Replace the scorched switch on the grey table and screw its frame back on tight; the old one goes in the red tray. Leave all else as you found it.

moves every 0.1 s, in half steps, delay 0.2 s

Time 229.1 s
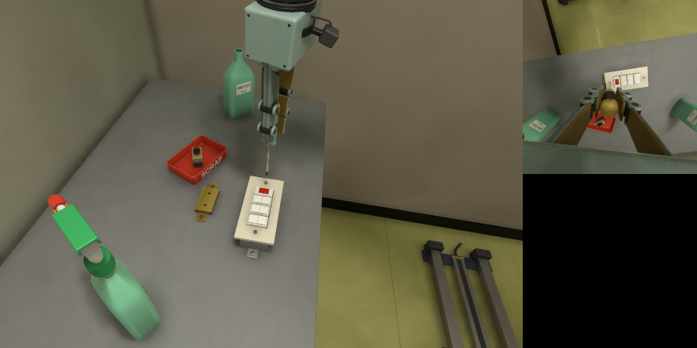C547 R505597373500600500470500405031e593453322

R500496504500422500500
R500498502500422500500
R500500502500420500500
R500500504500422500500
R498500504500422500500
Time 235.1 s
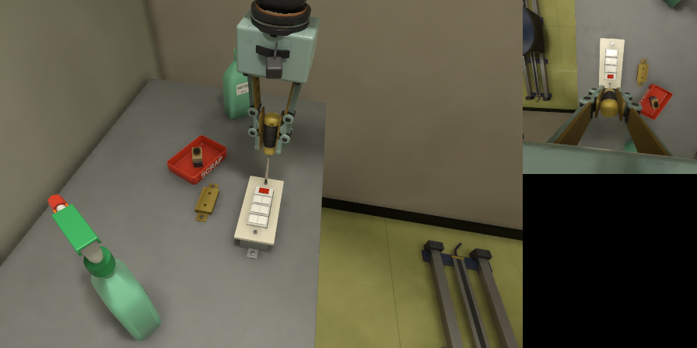C547 R503605373500600500408500539031e590458323

R498502502500542500500
R500502500502522502500
R500502500500508500500
hold
hold
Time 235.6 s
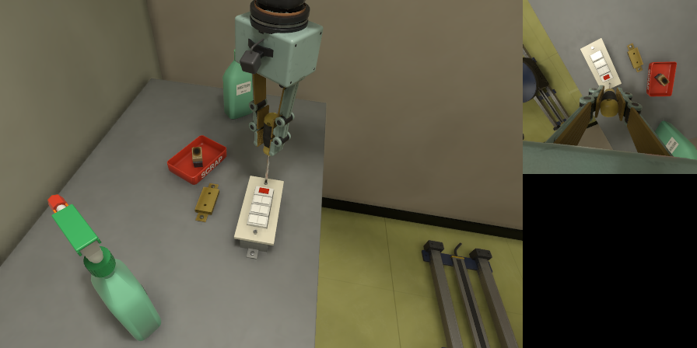C547 R503605373500600500427500568031e590458323

R500498500
R500494500500496500500
R500486500500484500500
R500482500500470500500
R502486498500448500500
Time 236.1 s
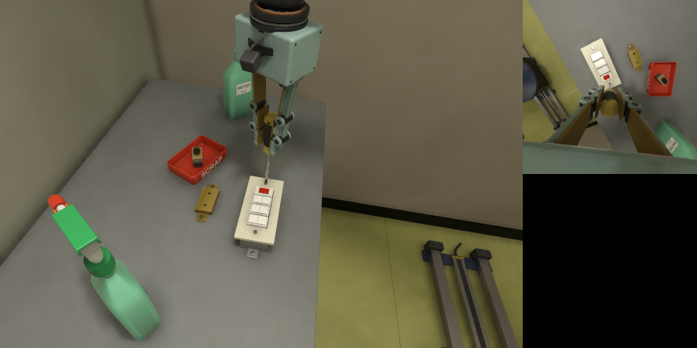C547 R503604373500600500423500564031e590458323

R502492498500430500500
R504494498500422500500
R504492500500422498500
R502492500500422498500
R502492500500422500500
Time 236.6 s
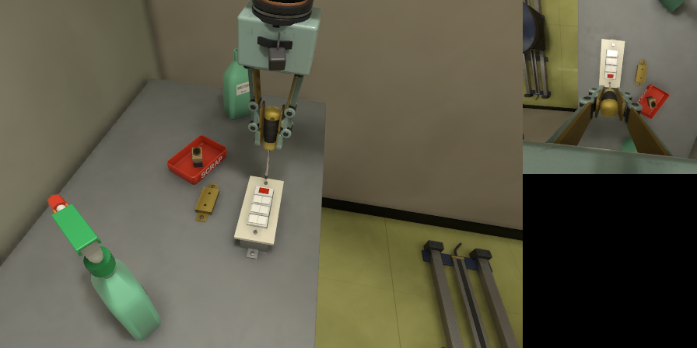C547 R504601373500600500400500507031e591455322

R504492500500422500500
R504492502500422500500
R502492502500422500500
R502494502500422500500
R502494502500422500500
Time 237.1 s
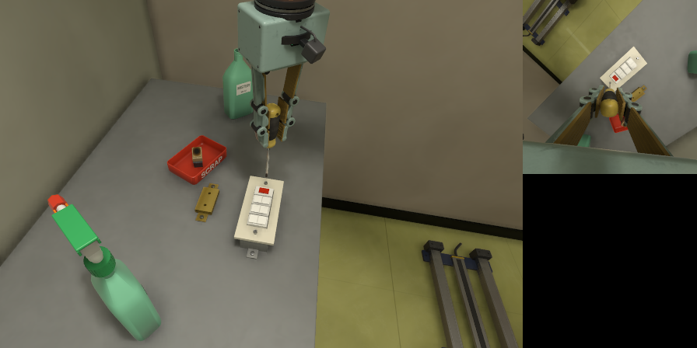C547 R504599373500600500422500438031e592454322

R502492502500422500500
R502492504500422500500
R500492504500422500500
R500496504500422500500
R500496502500422500500
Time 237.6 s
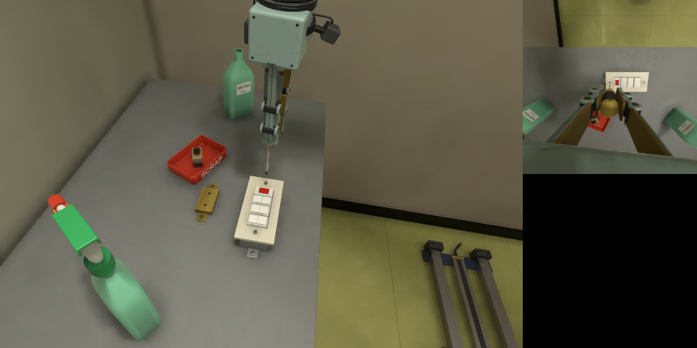C547 R505597374500600500485500401031e593452322

R500498502500422500500
R500498504500422500500
R500500504500422500500
R498500502500422500500
R498500502500422500500
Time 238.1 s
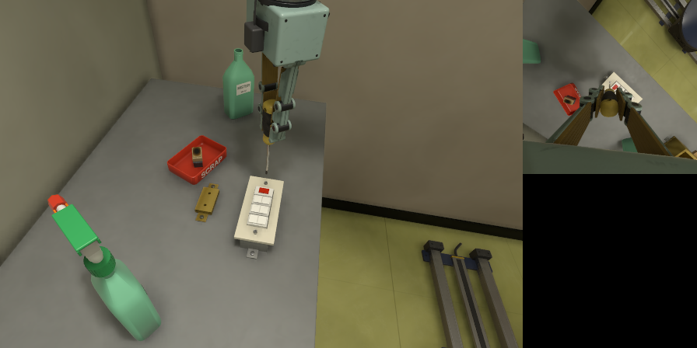C547 R505597375500600500556500417031e593453323

R498500502500422500500
R498500502500422500500
R496500502500422500500
R496500500500422502500
R496498500500420502500
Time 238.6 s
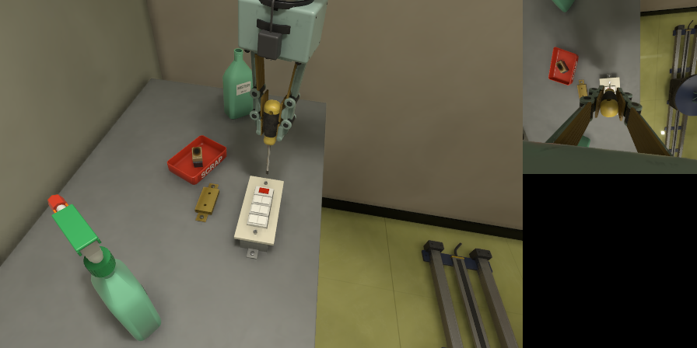C547 R504597375500600500597500476031e593454323

R498498500500420502500
R496498500500422500500
R498500500500422500500
R498500498500424500500
R498500498500438500500
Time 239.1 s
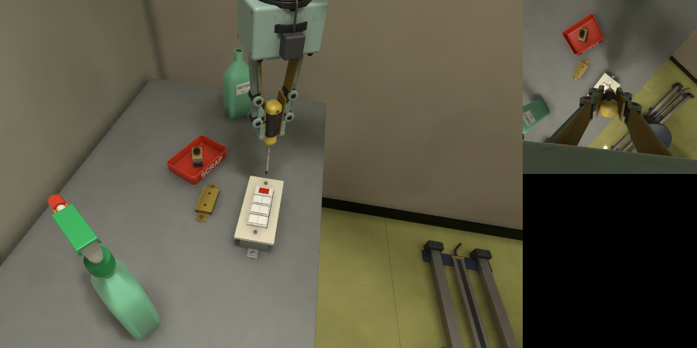C547 R503597375500600499587500549031e592455323

R498500498500456500500
R500500500500476500500
hold
hold
R500500500500500500500
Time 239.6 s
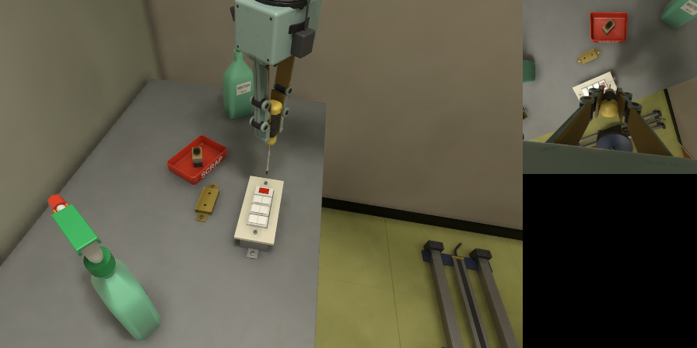C547 R503597375500600499565501576031e592455323

hold
R500510500
R500522500
R500532500
R500532500
R500526500
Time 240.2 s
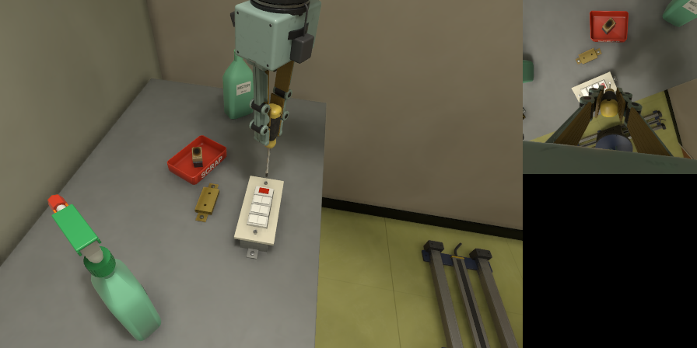C547 R503601375500600499565501576031e591457324

R500516500500504500500
R502506500500524500500
R502502500500546500500
R502502502500564500500
R502502502500574500500
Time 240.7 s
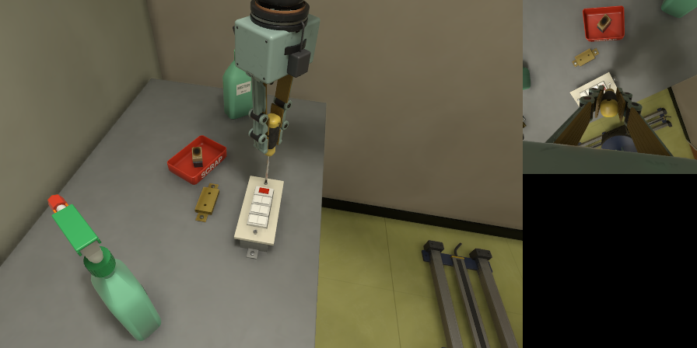C547 R503605375500600499577501564031e590459324

R502502502500580500500
R502502500500580500500
R502502500500578500500
R502504500500578500500
R504504500500580500500
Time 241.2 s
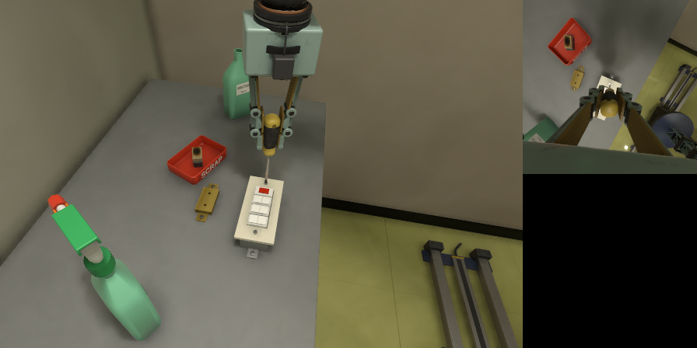C547 R504605375500600500600500496031e591458325

R502502500500580500500
R502502498500580500500
R502502498500580500500
R502502498500578500500
R502502498500578500500
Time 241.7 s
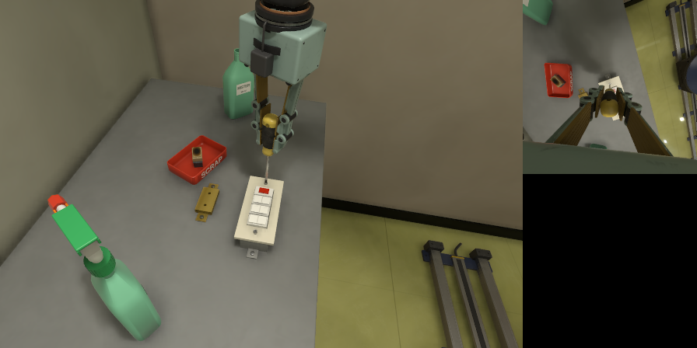C547 R505605375500600500570500428031e591457324

R500502496500578500500
R500502496500578500500
R500502498500580500500
R500502498500580500500
R500502498500578500500
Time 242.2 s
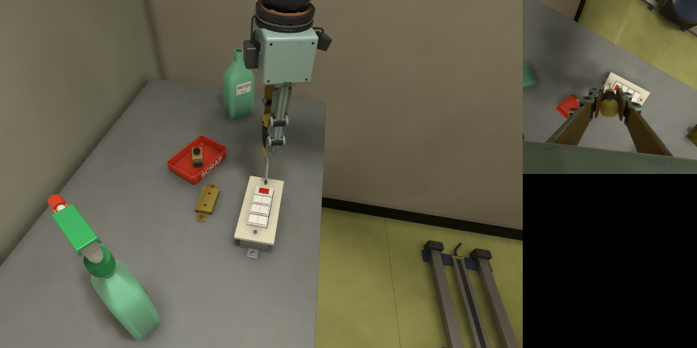C547 R505605374500600501502501400031e591457323

R498502498500578500500
R498502498500578500500
R498502498500580500500
R498502498502580500500
R498502498502580500500
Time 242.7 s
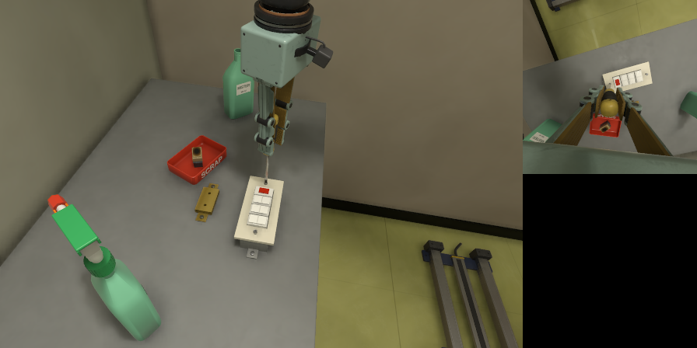C547 R505605373501600500433500425031e591457323

R496502500500578500500
R498502500500578500500
R498502500500578500500
R496504500502580500500
R496504500502580500500
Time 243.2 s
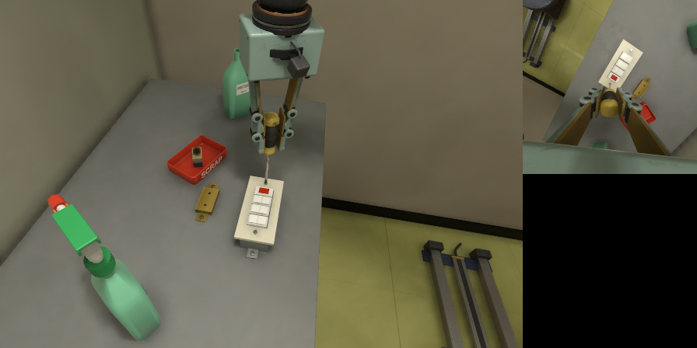C547 R504605373501600500400501491031e590458323

R498504500502580500500
R498504502500580500500
R498502502500580500500
R498502502500580500500
R498502502502580500500
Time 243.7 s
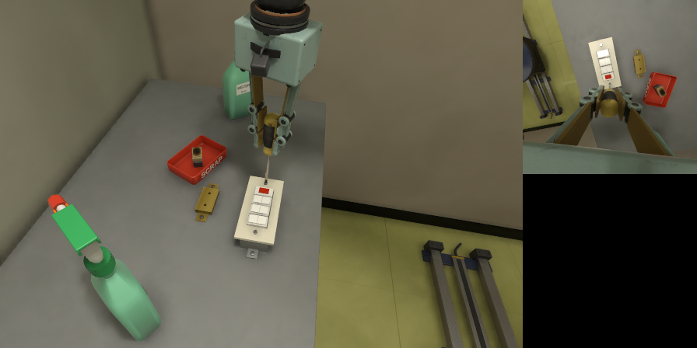C547 R503605373501600499422501562031e590459324

R498502502502580500500
R498504504500580500500
R500502504500580500500
R500502504500576500500
R500502502500562500500
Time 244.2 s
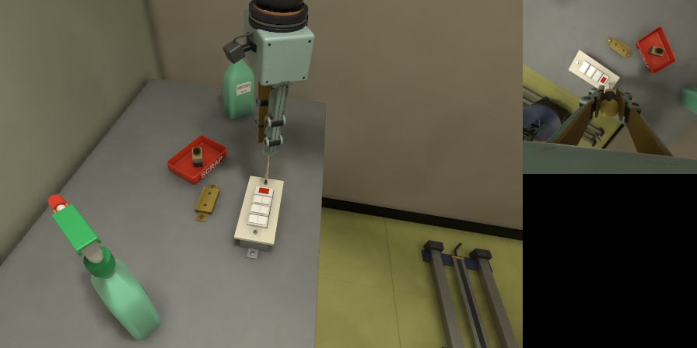C547 R503605374500600499486501599031e590459324

R500502502502544500500
R500502500502524500500
hold
R500502502500502500500
hold
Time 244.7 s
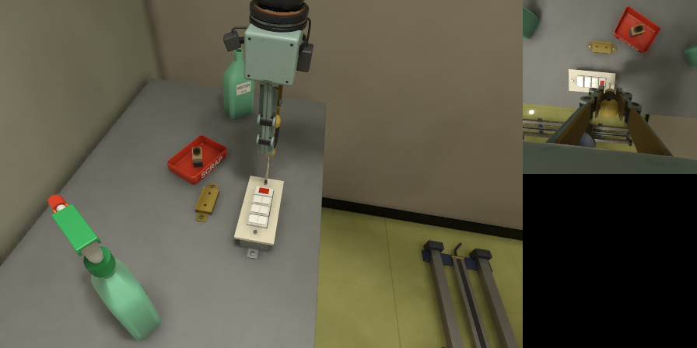C547 R503605374500600500521500598031e590459324

hold
R500498500
R500492500502496500500
R500486500500484500500
R498482500500468500500
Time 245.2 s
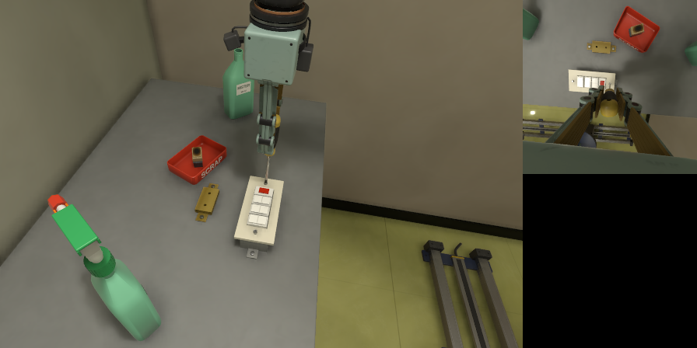C547 R503605374500600500521500598031e590458324

R498488498500446500500
R500494496500428498500
R502494496500420498500
R500494496500418500500
R502494496498420500500
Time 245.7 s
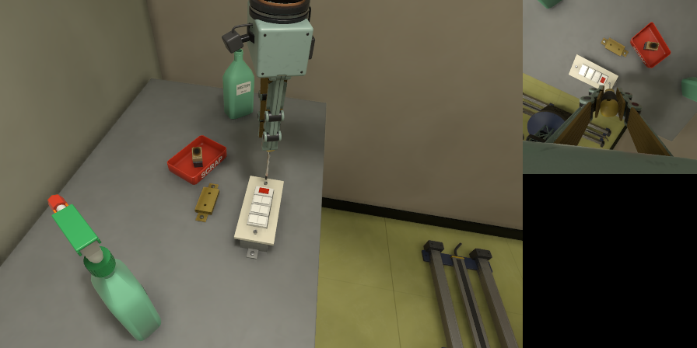C547 R503602374501600500468500595031e590457323

R502494498498420500500
R502494498500420500500
R502492498500418500500
R502494498500420500500
R504494500500420498500
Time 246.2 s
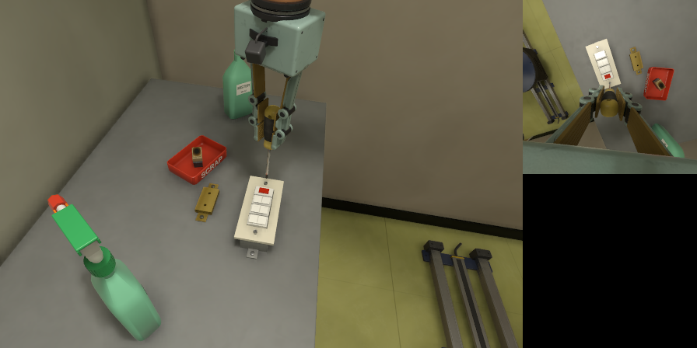C547 R503600373500600500411500546031e591455322

R504494500500420500500
R502494500500420500500
R504494500500418500500
R504492500500418500500
R504492502500420500500
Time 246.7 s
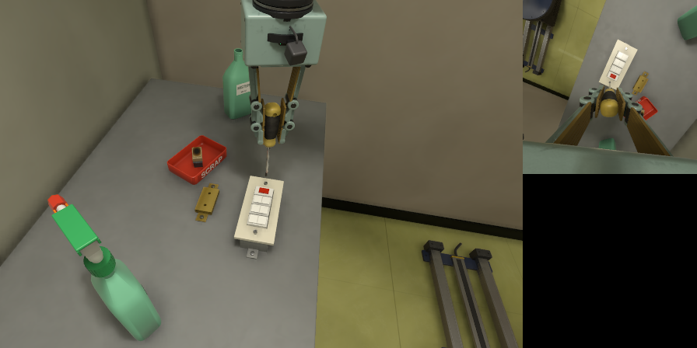C547 R504599373500600500404500471031e592454322

R502494502500420500500
R502496502500420498500
R502496502500420498500
R502496502500420500500
R502498504500422500500
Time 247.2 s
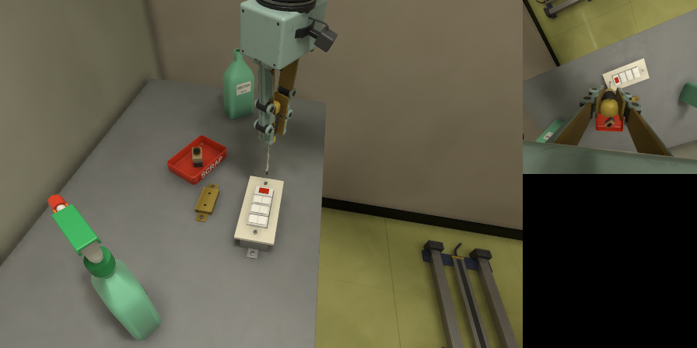C547 R505597373500600501451501413031e593453322

R500498504500420500500
R500500504500420500500
R500500502500420500500
R500500502500420500500
R498500504500420500500
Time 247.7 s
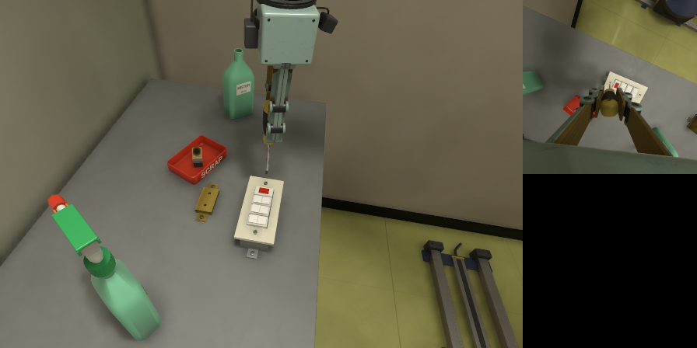C547 R505597374500600500524500403031e593453323

R498500504500420500500
R498500502500422500500
R498500502500420500500
R498500502500420500500
R498500502500420502500
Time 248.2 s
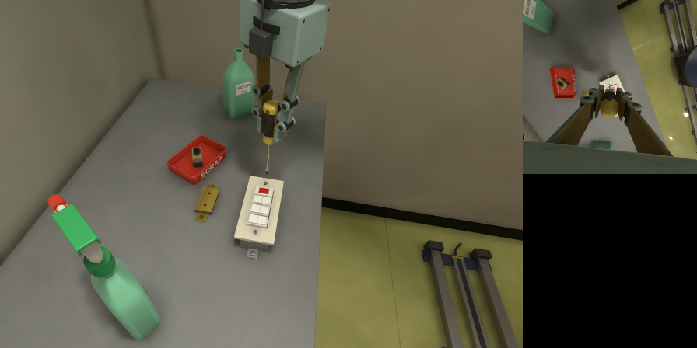C547 R504597375500600500584500446031e593453323

R496500500500420502500
R496498500500420500500
R496500500500420500500
R498500500500418500500
R498498500500418500500
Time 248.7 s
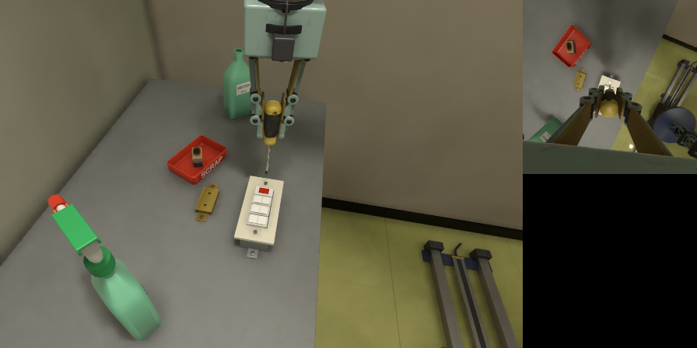C547 R503597375500600500598500519031e592454323

R496498498500422500500
R496500498500436500500
R498500498500454500500
R500498500500476500500
hold
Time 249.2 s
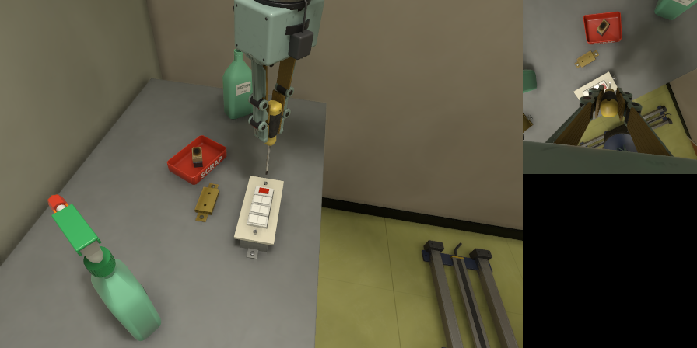C547 R503597375500600500567500574031e592455323

hold
hold
R502512500
R502524498
R500532498
R500530500
